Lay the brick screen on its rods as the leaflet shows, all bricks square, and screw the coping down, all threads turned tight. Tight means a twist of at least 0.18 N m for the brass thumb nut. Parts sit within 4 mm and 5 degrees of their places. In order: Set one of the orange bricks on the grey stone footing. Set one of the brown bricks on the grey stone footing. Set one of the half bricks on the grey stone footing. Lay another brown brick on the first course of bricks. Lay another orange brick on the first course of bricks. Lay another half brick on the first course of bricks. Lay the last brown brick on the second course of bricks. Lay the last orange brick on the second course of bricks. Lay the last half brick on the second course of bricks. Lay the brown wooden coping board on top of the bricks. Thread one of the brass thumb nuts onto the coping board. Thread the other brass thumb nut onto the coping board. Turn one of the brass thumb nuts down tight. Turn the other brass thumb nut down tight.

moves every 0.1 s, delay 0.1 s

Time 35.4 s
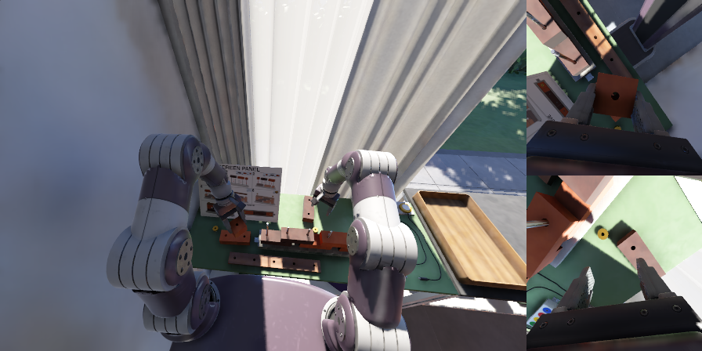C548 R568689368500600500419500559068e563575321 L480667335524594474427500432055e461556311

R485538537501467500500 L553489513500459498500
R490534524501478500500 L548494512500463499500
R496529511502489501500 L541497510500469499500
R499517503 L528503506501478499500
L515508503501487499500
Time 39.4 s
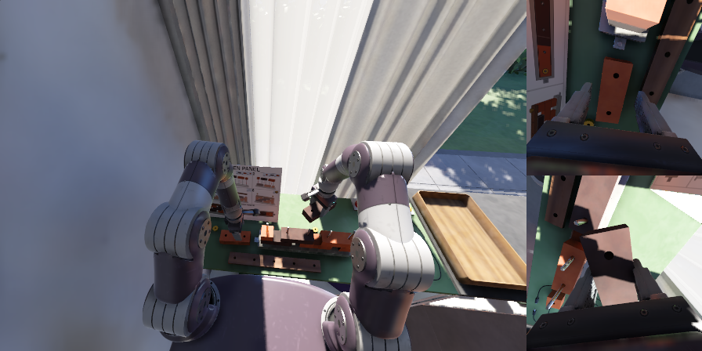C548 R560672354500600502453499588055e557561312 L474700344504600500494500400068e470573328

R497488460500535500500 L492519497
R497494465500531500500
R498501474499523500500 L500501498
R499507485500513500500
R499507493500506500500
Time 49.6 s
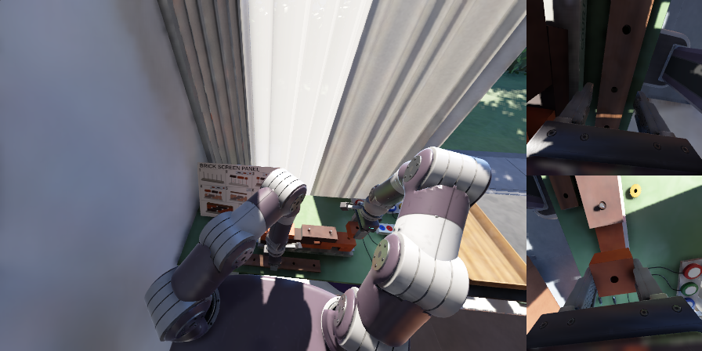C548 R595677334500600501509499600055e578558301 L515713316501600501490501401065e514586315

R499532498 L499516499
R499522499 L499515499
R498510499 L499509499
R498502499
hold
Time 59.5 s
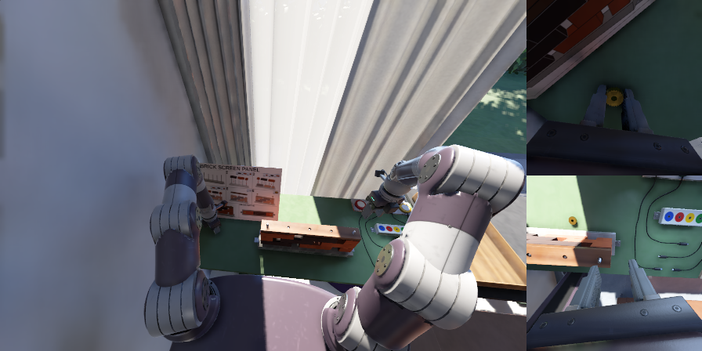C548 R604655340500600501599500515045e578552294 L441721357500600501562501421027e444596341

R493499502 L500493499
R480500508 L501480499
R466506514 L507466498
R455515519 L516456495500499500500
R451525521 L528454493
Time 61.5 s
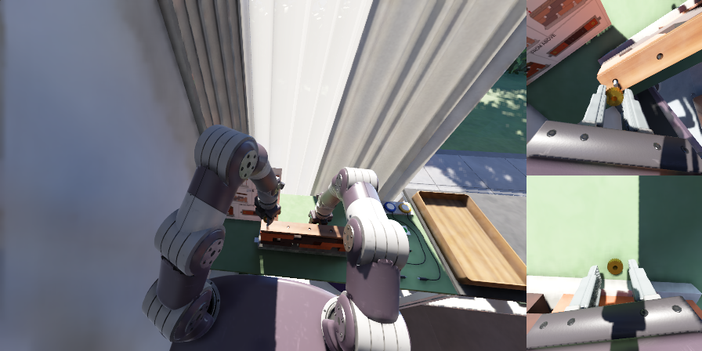C548 R567714356500600501599500515045e563594326 L507669342500600501568501426027e487553310

hold
hold
hold
hold
L500505499
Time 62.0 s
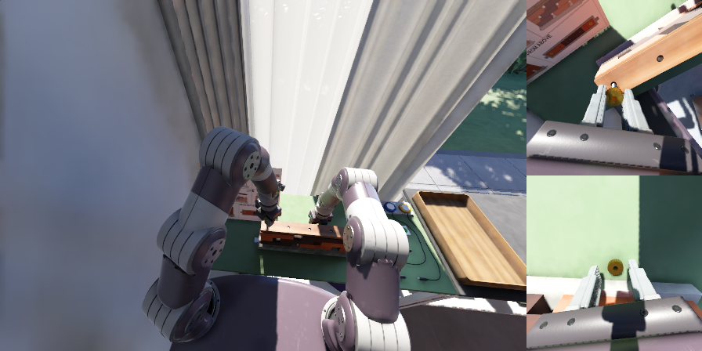C548 R567714356500600501599500515045e564594326 L508672342501600501568500426027e488554311

L500510499
L499511499
L499508499
L499504499
hold
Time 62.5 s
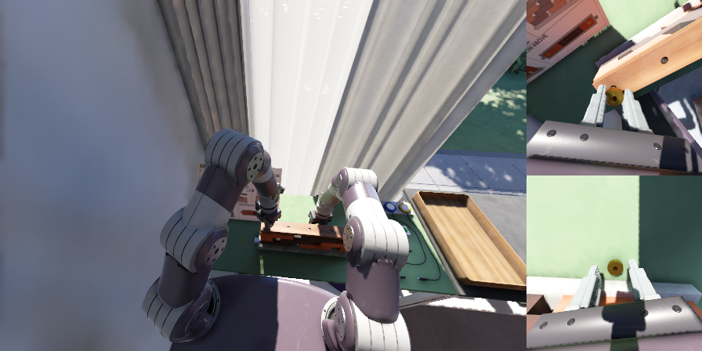C548 R567714356500600501599500515045e564594326 L508676341501600501568500426027e489557313

hold
R500506499 L500504499
R500513499 L500507499
R500516499 L500505499
R499514499
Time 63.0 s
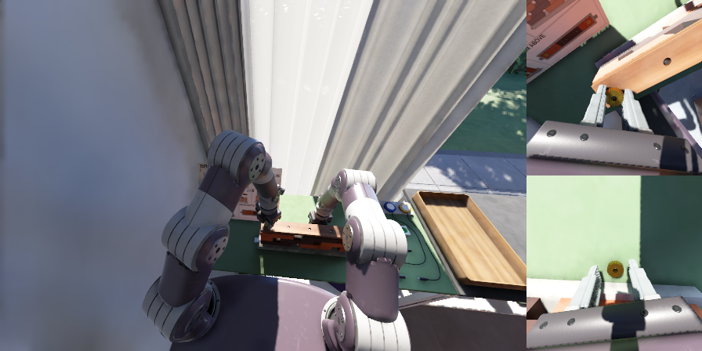C548 R567717356500600501599500515045e564597327 L508678342501600501568500426027e490559314

R500508499 L500500498
R500502499
hold
hold
R499499499501500500460
R500499499501500500460
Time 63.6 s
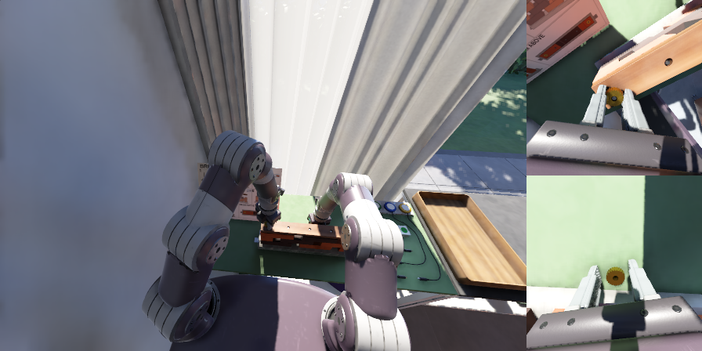C548 R567721356500600501599500515045e564601327 L508679342501600501568500426027e490559314

R500499499500500500467
hold
R500491499
R500477499
R500461500
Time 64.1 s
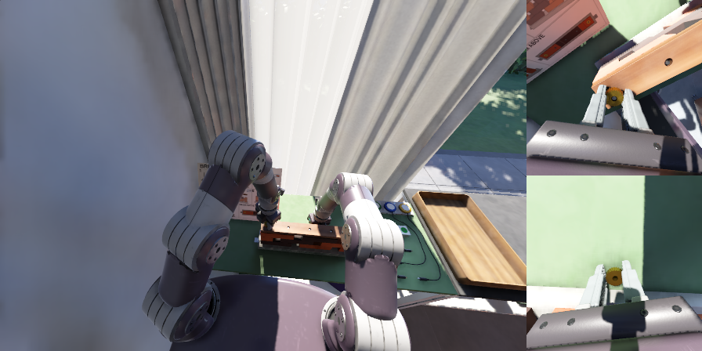C548 R567721356500600501599500515026e564599327 L508679342501600501568500426027e490559314

R500446500
R501437498
R503435496
R510437491499501500500
R519440484
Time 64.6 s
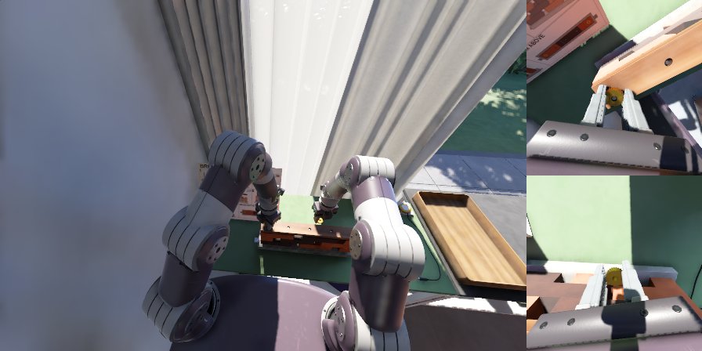C548 R567693356500600502599500515026e563576319 L508679342501600501568500426027e490559314

R529449476499502500500
R538462469499503500500
R543476465499503500500
R544489465499503499500
R536500471499503499500
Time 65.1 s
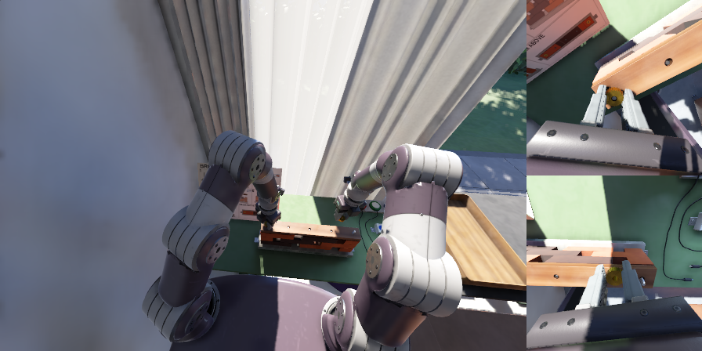C548 R581670345499600502599500512026e571557302 L508679342501600501568500426027e490559314

R523508481
R511509490
hold
R500500498
hold
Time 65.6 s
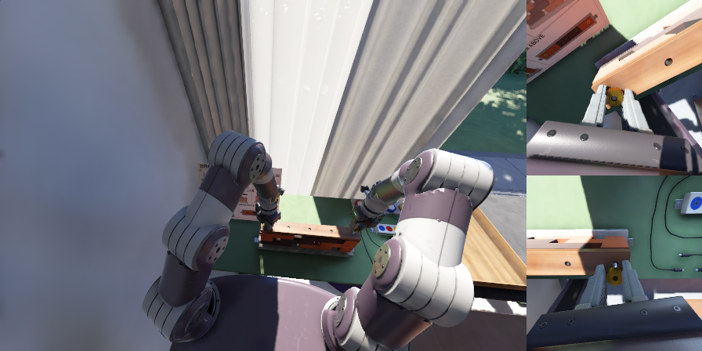C548 R595672335500600501600500509026e577557299 L507679342501600501568500426027e490559314

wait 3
R500499499
hold
hold
R500505499
R500510499
R500511499
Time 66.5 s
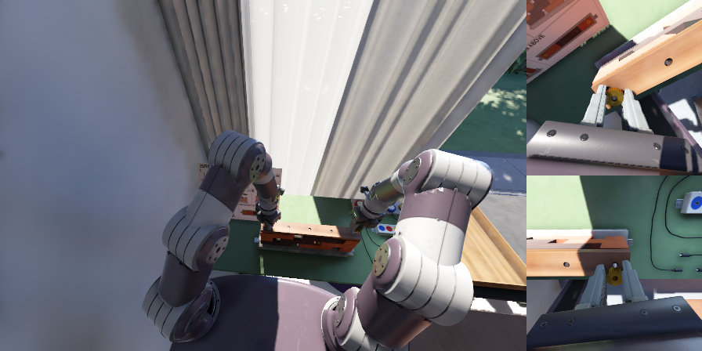C548 R595674335500600501600500509026e577558299 L508679342501600501568500426027e490559314

R500508499
R500504499
hold
hold
R500503499
R500507499
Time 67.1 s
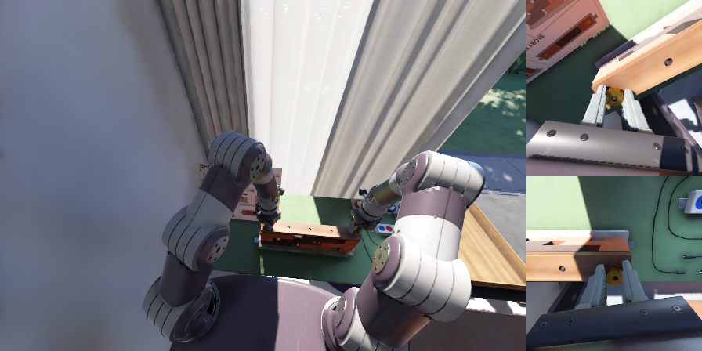C548 R595677335500600501600500509026e578560301 L508679342501600501568500426027e490559314

R500506499
hold
hold
R500500499500500500518
hold
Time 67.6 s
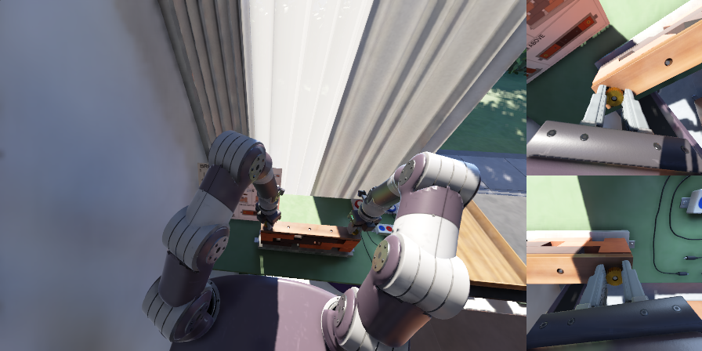C548 R595679335500600501600500509026e579562302 L508679342501600501568500426027e490559314

hold
hold
R500494499500499500500
R500485499500497500500
R499478499500487500500
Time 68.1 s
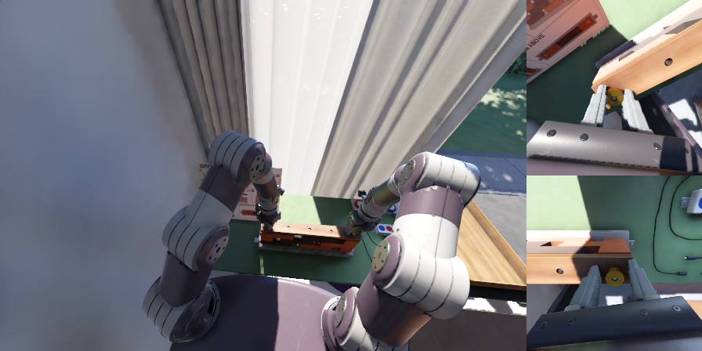C548 R595678335500600501600500509044e579561302 L508679342501600501568500426027e490559314

R499477499500473500500
R499481498500460500500
R500488498500451500500
R500493498500446500500
R500496499500444500500
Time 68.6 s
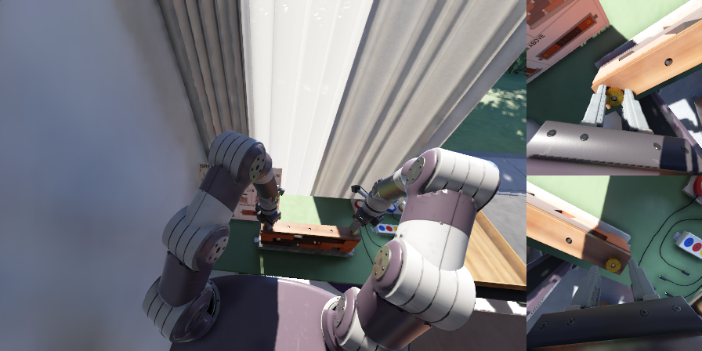C548 R595669335500600501579499561044e576555297 L508679342501600501568500426027e490559314

R500497499500444500500
R500497498500445500500
R500497498500445500500
R499497498500444499500
R499497498500444499500
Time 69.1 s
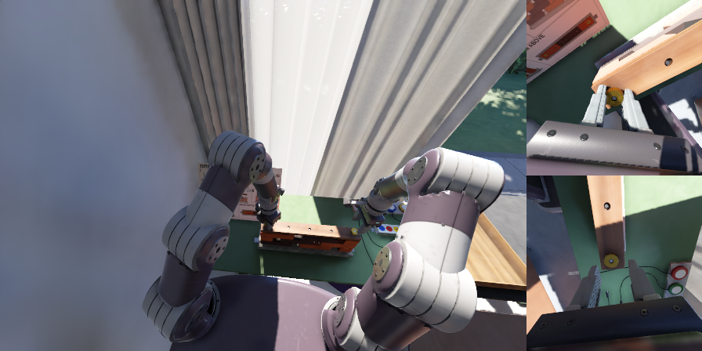C548 R595667334500600501489499599044e576555296 L508679342501600501568500426027e490559314

R499498498500445500500
R500498499500445500500
R500497499500444500500
R500497498500444500500
R500497498500445500500
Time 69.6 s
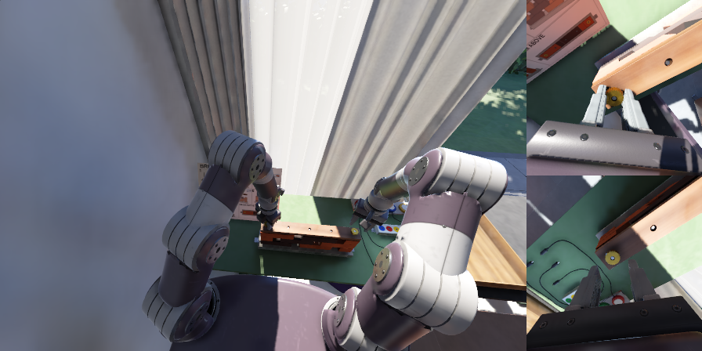C548 R595666334500600502409499541044e576554295 L508679342501600501568500426027e490559314

R500497498500445499500
R500497498500444499500
R499498498500444500500
R499498499500445500500
R500497499500445499500
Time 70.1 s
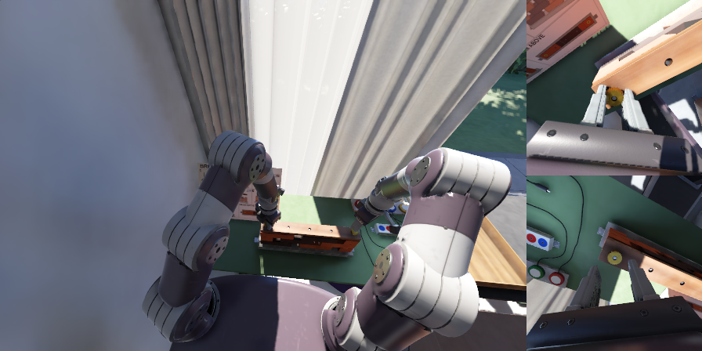C548 R595666334500600502419501442044e575553295 L508679342501600501568500426027e490559314

R500497498500444499500
R499499498500444500500
R499501498500445500500
R500505498500445500500
R500511498500447500500
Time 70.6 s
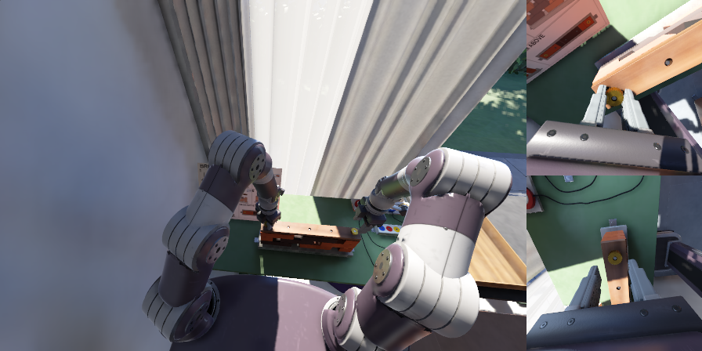C548 R595665333500600501508501400044e575553295 L508679342501600501568500426027e490559314

R500517499501455500500
R500520498501469500500
R500521498500482500500
R499521499500491500500
R499516499
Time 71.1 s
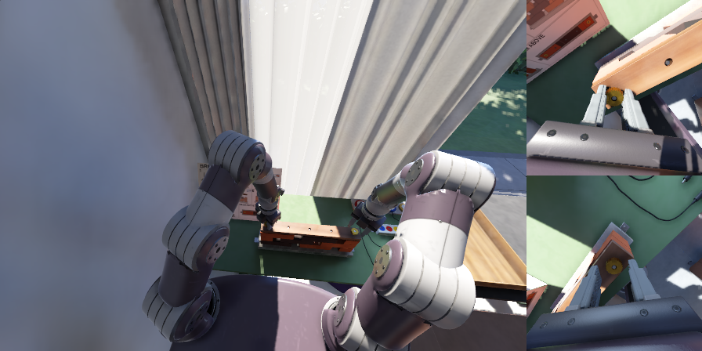C548 R595673333500600501569501427044e578559299 L508679342501600501568500426027e490559314

hold
hold
hold
hold
R500499499500500499460
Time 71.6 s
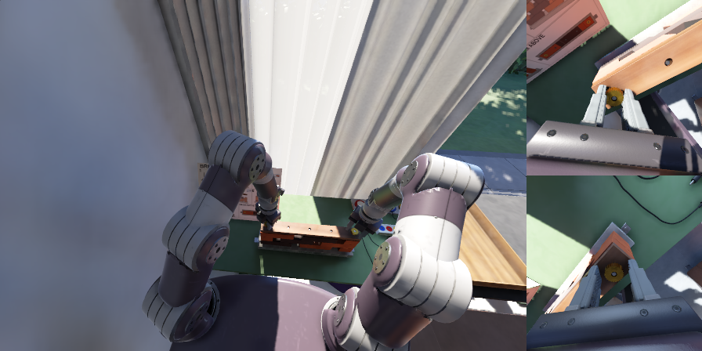C548 R595679333499600501572501431044e579561301 L508679342501600501568500426027e490559314

R500499499500500499460
R499499499500500500470
hold
R499499498500504500500 L500500499500504500500
R499500499501525500500 L500500499500525500500
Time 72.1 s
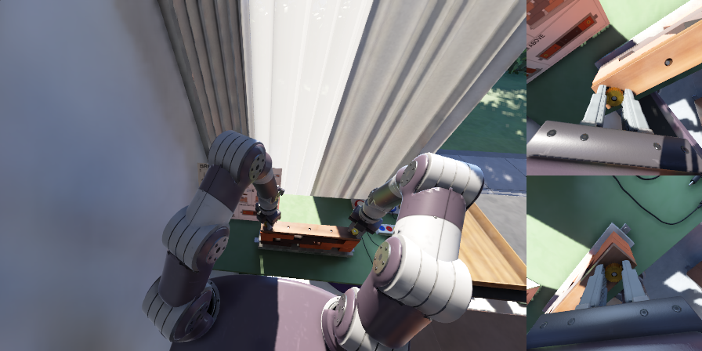C548 R595679333500600501572501431027e579561301 L508679342501600501568500426027e490559314

R499500499501547500500 L500500499500547500500
R499500499500558500500 L500500499500558500500
R499500499500561501500 L500500499500561500500
R499500499501561501500 L500500499500561500500
R499500499501560501500 L500500499500561500500
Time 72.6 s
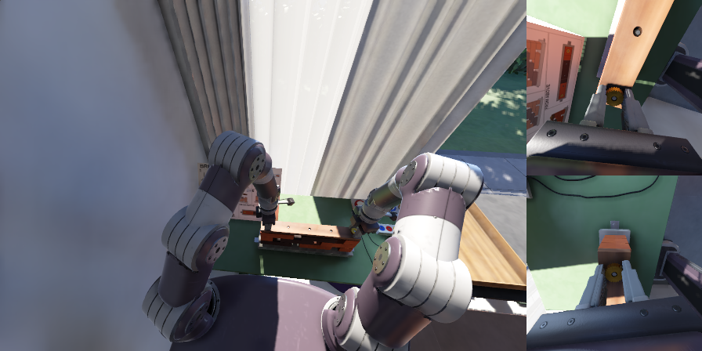C548 R595679333500600501500501400027e579561301 L508679342501600501495501400027e490559315

R499500499500560500500 L500500499501561500500
R499500499500561500500 L500500499501561500500
R499500500501561500500 L500500499500561500500
R499500500501560501500 L500500499500561500500
R499500500501560501500 L500500499500561500500
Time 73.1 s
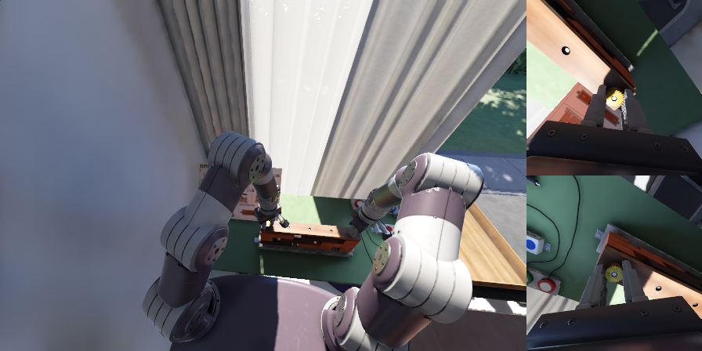C548 R595679333501600501410501457027e579561301 L508679342501600501408501461027e490559314

R500500500501560500500 L500500499500561500500
R500500500501560500500 L500500499501561500500
R500500500501561500500 L500500499501561500500
R500500500501561500500 L500500499501561501500
R500499500501560501500 L500499499501561501500
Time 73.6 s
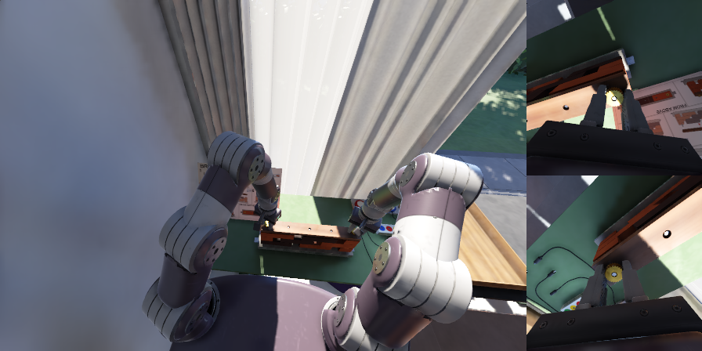C548 R595679333501600501422500562027e579561301 L508679342501600501425500567027e490559314

R500499500501560500500 L500499499500560501500
R500499499501560500500e500500499 L500499499500560501500e502499503
R500499499501560500500 L500499499501560500500
R500499499501561500500 L500499499501561500500
R500499499501561500500 L500499499501561500500
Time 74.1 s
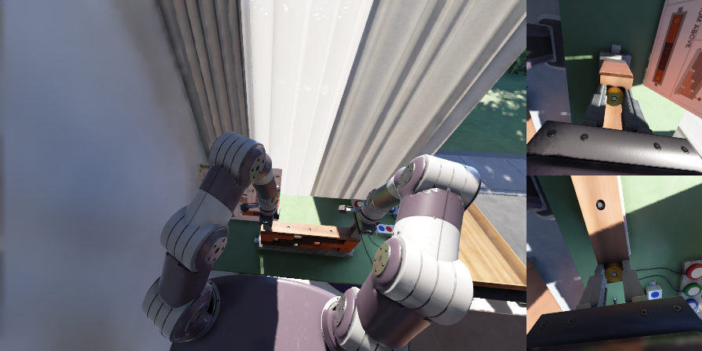C548 R595680333501600501522499598027e579563301 L507680342501600501528499596027e490560315

R500499499501560500500 L500499499500560500500
R500499499501560500500 L500499499500560500500
R500499499501556500500 L500499499501556500500
R500499499500536500500 L500499499501536500500
R500499498500513500513 L500499499500513500513
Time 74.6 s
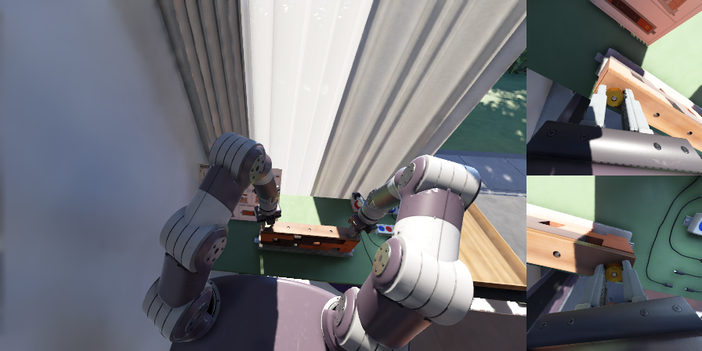C548 R595680333500600501594500534027e579563301 L507680342501600501596499528027e490560314

hold
R500499499
hold
R499499500500496499500 L499500499500496500500
R498499499500475499500 L499500499500475499500
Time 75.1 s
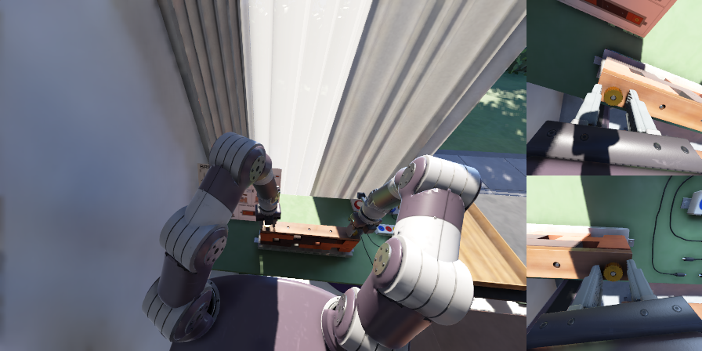C547 R595680333500600501599500514040e579563301 L507680342501600501600499507040e490560315

R498499499500453500500 L499499499500453499500
R499499499500442500500 L499499499500442500500
R500499499500440500500 L499499499500440500500
R499499499500440500500 L499499499500440500500
R499499499500440500500 L499499499500440500500
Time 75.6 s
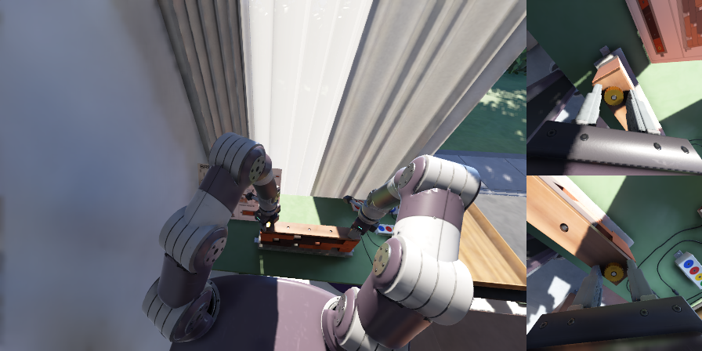C548 R595680333501600501559499581040e579563301 L508680342501600501564498577040e490560315

R499499499500439499500 L499500499500439500500
R499499499500439499500 L499500499500439499500
R499499499500440500500 L499499499500440499500
R499499499500440500500 L498499499500440500500
R499499499500440499500 L499499499500440500500
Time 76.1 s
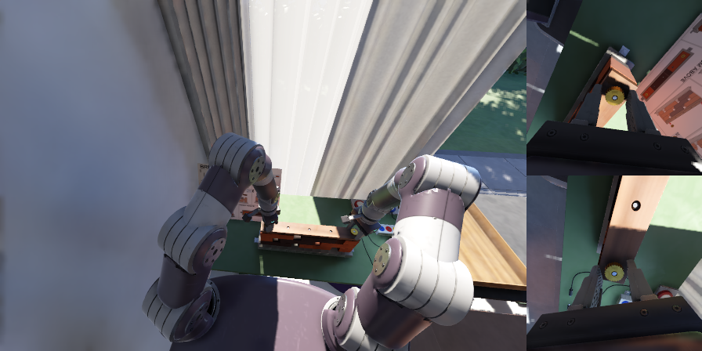C548 R595680333501600502453499588040e579562301 L508680342501600502459499591040e490560314

R499499499500440499500 L499499499500440499500
R499499499499440500500 L499499499500439499500
R499499499499439500500 L499499500500439499500
R499499499500439499500 L499499500500440499500
R499499499500440499500 L499500499500440499500
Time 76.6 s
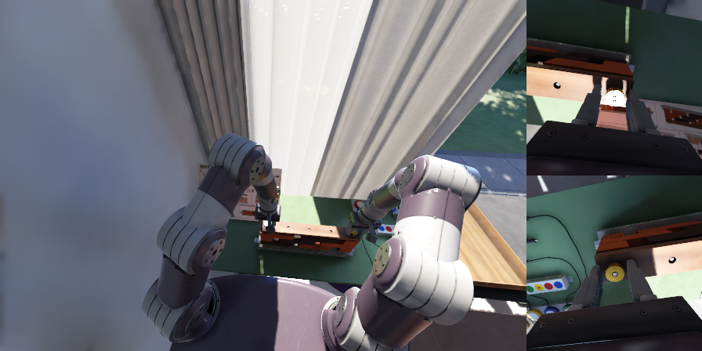C548 R595680333500600501400500496040e579563301 L507680342501600502400501502040e490560314

R499499499500440500500 L499500498500440500500
R499499499500440500500 L499499499499440500500
R499499499500440499500 L499499499500440499500
R499498500500440499500 L499499499500440499500
R499498499500440500500 L499499499500440499500
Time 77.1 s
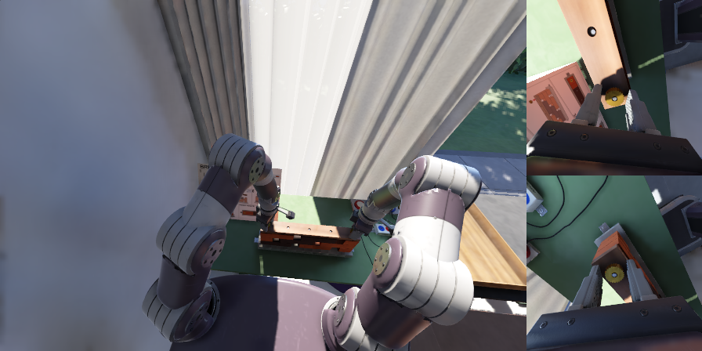C548 R595680333500600501460501408040e579563301 L507680342500600501455501411040e489560314

R499499499500440500500 L499499499500440500500
R499499499500439499500 L499500499500439500500
R499499499500444499460 L499500499500444500460
R499499499500465500500 L499499499500465500500
R499499499500487500500 L499499499500487500500
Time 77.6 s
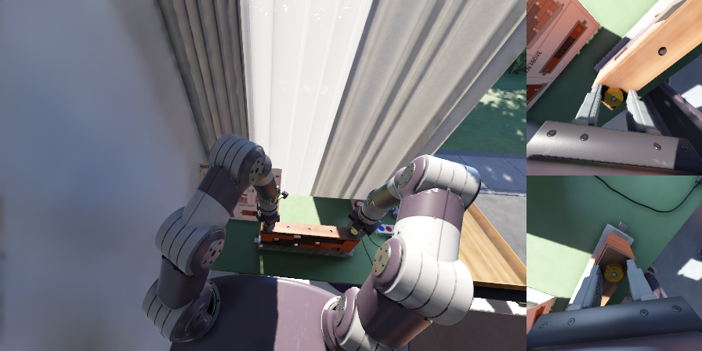C548 R595680333501600501564501423029e578563301 L507680342500600501559500419032e489560314

hold
R499499499500504500500 L499499498500504500500
R499499499500525500500 L499499498500525500500
R499499499501548500500 L499499498500548500500
R499499499501558500500 L499499498500559500500
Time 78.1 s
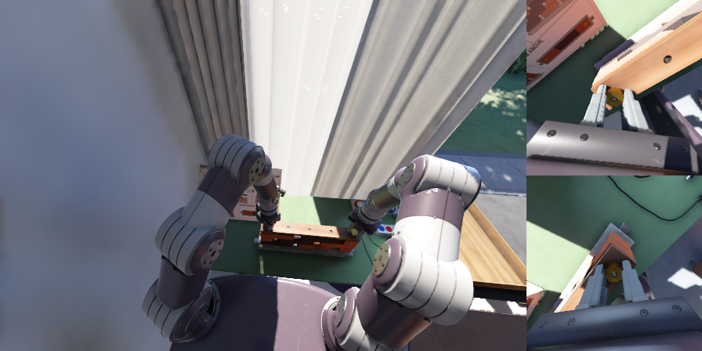C548 R595680333500600501568500426027e578563301 L507680342500600501563501422027e490560314

R499499499501560501500 L499499499500561500500
R499499499501561501500 L499499499500561500500
R499499499500561500500 L499499499500561500500
R499499499500560500500 L499499499500561500500
R499499500501560500500 L499499499501561500500
